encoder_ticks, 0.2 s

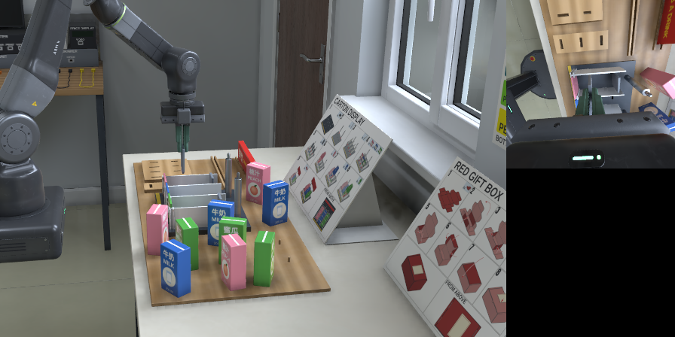R joints -29 34 96 0 50 -62, 479 156 966, 0 0 -100, 100 0 0, 5. Torso joints 492. Base. Camera 285 -1617 1575, 20 92 -35, 98 -20 2
1722,2431,3141,2052,2620,1347,5,492,0,0,2048

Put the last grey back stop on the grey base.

1813,2462,3094,2045,2634,1266,0,492,0,0,2048
